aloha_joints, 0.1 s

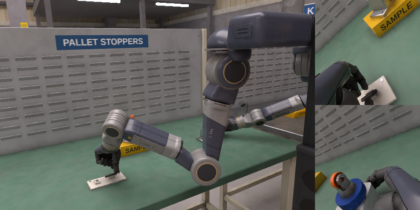R joints 72 55 -123 92 6 8 116, 470 -78 37, 6 91 -42, 100 -6 0, 59, tips 15 9 125, 23 84 126, 6 84 125, -10 42 56, -22 42 51. L joints 69 17 -7 99 34 -95 -53, 343 491 39, 0 1 -100, -100 1 0, 7, tips 17 -31 107, 18 -63 108, 6 -43 75, -10 -40 66, -22 -39 60. Torso joints 631. Base. Camera -445 729 455, 86 -47 -22, -49 -87 -4
[1.201, 0.299, -0.118, 1.721, 0.594, -1.655, -0.927, 0.08, 0.017, -0.031, 0.107, 0.018, -0.063, 0.108, 0.006, -0.043, 0.075, -0.010, -0.040, 0.066, -0.022, -0.039, 0.060, 1.252, 0.964, -2.155, 1.608, 0.100, 0.140, 2.020, 0.62, 0.015, 0.009, 0.125, 0.023, 0.084, 0.126, 0.006, 0.084, 0.125, -0.010, 0.042, 0.056, -0.022, 0.042, 0.051, 0.631, 0.000, 0.000, 0.000]

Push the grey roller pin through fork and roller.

[1.198, 0.377, -0.110, 1.640, 0.603, -1.656, -0.932, 0.08, 0.017, -0.031, 0.107, 0.018, -0.064, 0.108, 0.006, -0.043, 0.075, -0.010, -0.040, 0.066, -0.022, -0.039, 0.060, 1.255, 0.965, -2.156, 1.610, 0.101, 0.139, 2.020, 0.46, 0.016, 0.024, 0.124, 0.023, 0.077, 0.126, 0.007, 0.075, 0.123, -0.010, 0.043, 0.056, -0.021, 0.041, 0.052, 0.631, 0.000, 0.000, 0.000]
